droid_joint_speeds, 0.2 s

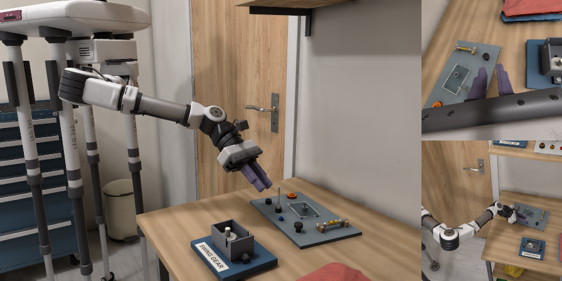R joints 67 98 -105 107 -140 51 80, 872 -176 111, 76 -20 -62, -25 -97 1, 19. Torso joints 628. Base. Camera 1163 -903 428, -50 83 -25, 86 51 -3

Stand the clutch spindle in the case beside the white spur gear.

[-0.31, -0.06, 0.08, 0.07, -0.09, 0.24, 0.11, 0.83, 0.005, 0.000, 0.000, 0.00]
